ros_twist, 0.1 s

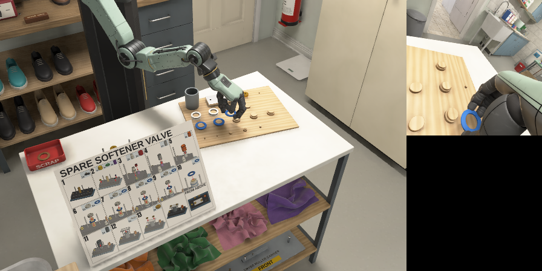R 295 635 71, 1 1 -100, 28 96 1, 36, tips 20 29 149, 30 84 150, 8 84 150, -13 49 72. Base. Camera 1536 791 1042, -73 -16 -66, -20 98 -1

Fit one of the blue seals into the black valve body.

twist: {linear: {x: 0.163, y: -0.163, z: 0.078}, angular: {x: 0.00, y: 0.00, z: 0.00}}
gripper: {position: 0.021}
thumb: {thumb_x: 0.009, thumb_y: 0.028, thumb_z: -0.018}
index: {index_x: -0.002, index_y: -0.011, index_z: -0.010}
middle: {middle_x: 0.000, middle_y: -0.011, middle_z: -0.010}
ring: {ring_x: -0.001, ring_y: 0.009, ring_z: -0.018}
cmd_vel: {linear: {x: 0.000, y: 0.000}, angular: {z: 0.00}}
